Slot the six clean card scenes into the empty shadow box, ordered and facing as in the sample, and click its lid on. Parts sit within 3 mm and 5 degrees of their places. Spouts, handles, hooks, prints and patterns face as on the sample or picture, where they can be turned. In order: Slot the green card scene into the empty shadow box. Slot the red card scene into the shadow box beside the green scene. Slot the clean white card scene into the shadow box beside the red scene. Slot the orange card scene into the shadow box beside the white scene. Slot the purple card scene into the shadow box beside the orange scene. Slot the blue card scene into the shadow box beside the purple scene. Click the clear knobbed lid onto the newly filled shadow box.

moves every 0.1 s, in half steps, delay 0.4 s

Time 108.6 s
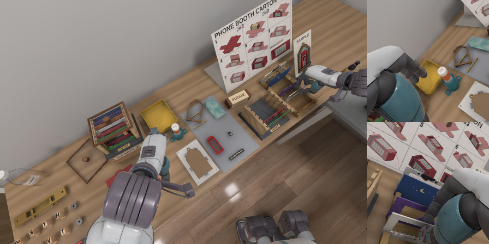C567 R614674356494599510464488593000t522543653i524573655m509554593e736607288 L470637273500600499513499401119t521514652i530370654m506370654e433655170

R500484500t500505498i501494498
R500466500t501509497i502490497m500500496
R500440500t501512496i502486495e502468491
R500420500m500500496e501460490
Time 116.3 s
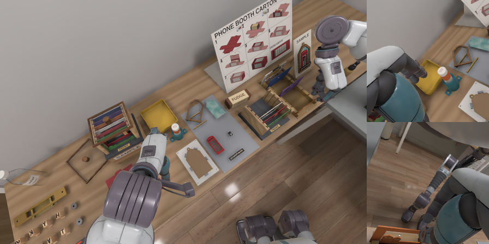C567 R622665340504600491526491404001t521543653i524573655m509554593e702607312 L470637273500600499514499401119t521514652i530370654m506370654e433655170

R501516498e497496500
R500504500
hold
hold
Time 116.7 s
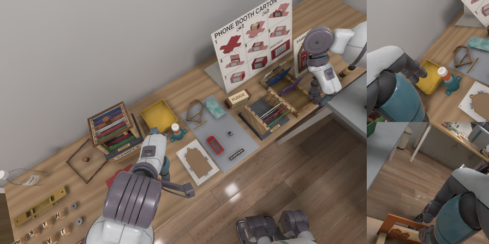C567 R623673340507599490536489407001t521543653i524573655m509554593e697599313 L470637273500600499513499401119t521514652i530370654m506370654e433655170

Rt500501500i500498500
Rt500504500i500495500
Ri500495500
Rt500504500i501494500
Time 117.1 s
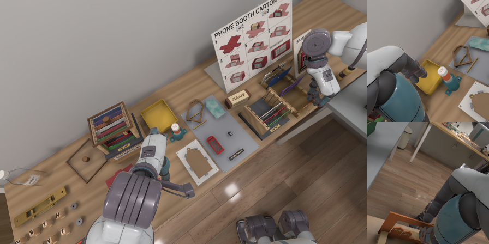C567 R623674340507599490536489407001t521543653i524573655m509554593e696598313 L470637273500600499513499401119t521514652i530370654m506370654e433655170

Rt500504500i501495500
hold
Rt500501500i500497499
Rt501505498i501492497m500500498
Rt501509497i502489496m500499496
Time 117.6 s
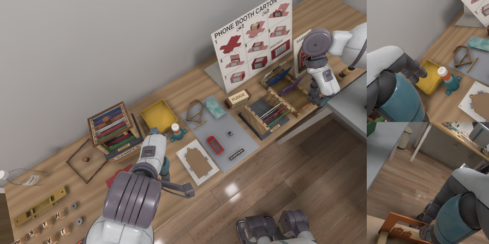C567 R623674340507599491536489407000t521546653i524568655m509554593e696598313 L470637273500600499514499401119t521514652i530370654m506370654e433655170

R500500500t501511496i502488496
R500496500t501511496m500500496
R500482500m500500496
R501462498m500500496
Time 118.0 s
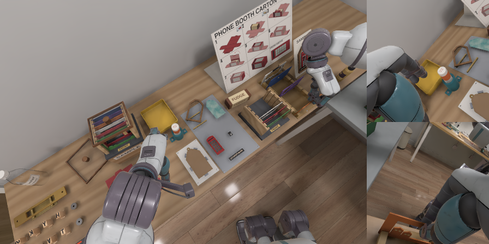C567 R623674340507599491536489407000t521547653i525566655m509554592e696598313 L470637273500600499513499401119t521514652i530370654m506370654e433655170

R503434490510500503500m500500496e523458480
R508414478522500508500e543442466
R510408461538508514500m500500496e578436443
R508420451548520518500
